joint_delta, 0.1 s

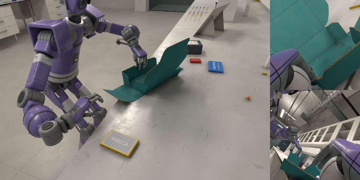R joints 28 47 23 76 136 -99 -81, 394 -362 960, 22 79 -57, 19 54 82, 55, tips 15 12 124, 21 82 126, 4 82 125, -12 82 122. L joints 84 47 -60 133 45 -77 46, 460 64 960, 10 -7 -99, -86 49 -12, 0, tips 16 -38 124, 21 -50 126, 3 -49 125, -12 -47 121. Torso joints 412. Base. Camera 807 -912 1479, -31 78 -55, 94 35 -2

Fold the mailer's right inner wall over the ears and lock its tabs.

R513503493486493494480501t500500500i500500500r500500500 L508441483528447382612500t506459475i497527485m501509495r501503498 B500500500
